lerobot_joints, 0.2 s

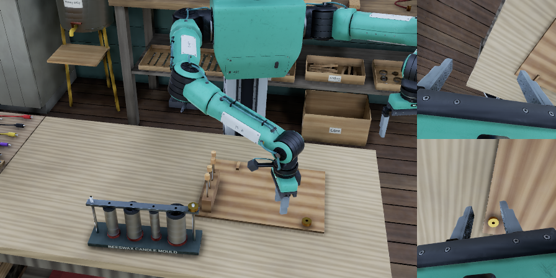R joints 91 6 -104 55 99 -80 134, 731 -15 888, 0 -1 -100, -100 -6 0, 44. L joints 102 54 -92 91 97 -97 37, 623 357 1048, 0 0 -100, 0 -100 0, 110. Torso joints 600. Camera 1808 -307 1923, -81 6 -59, 8 100 -1
{"right_j1.pos": 91.1, "right_j2.pos": 5.9, "right_j3.pos": -104.0, "right_j4.pos": 54.8, "right_j5.pos": 98.7, "right_j6.pos": -79.5, "right_j7.pos": 134.3, "right_grip.pos": 40, "left_j1.pos": 101.6, "left_j2.pos": 54.1, "left_j3.pos": -92.4, "left_j4.pos": 91.0, "left_j5.pos": 97.0, "left_j6.pos": -96.9, "left_j7.pos": 37.3, "left_grip.pos": 100, "t1.pos": 600.3}

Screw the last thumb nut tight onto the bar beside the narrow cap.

{"right_j1.pos": 89.1, "right_j2.pos": -0.3, "right_j3.pos": -105.2, "right_j4.pos": 49.4, "right_j5.pos": 99.4, "right_j6.pos": -77.8, "right_j7.pos": 128.1, "right_grip.pos": 40, "left_j1.pos": 101.6, "left_j2.pos": 54.1, "left_j3.pos": -92.4, "left_j4.pos": 91.0, "left_j5.pos": 97.0, "left_j6.pos": -96.9, "left_j7.pos": 37.2, "left_grip.pos": 100, "t1.pos": 600.5}
